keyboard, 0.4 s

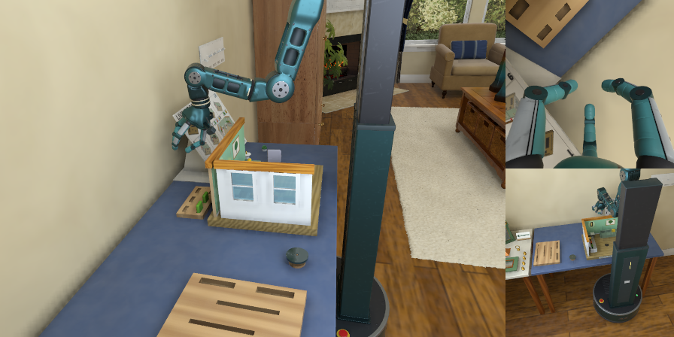R -267 444 1100, -59 81 -7, -79 -59 -16, 45, tips 0 -31 153, 26 15 152, -27 16 153. Base. Camera 631, -2 44 90, 100 5 0

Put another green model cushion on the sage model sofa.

> a1 f16 s26 k10 e24 l7
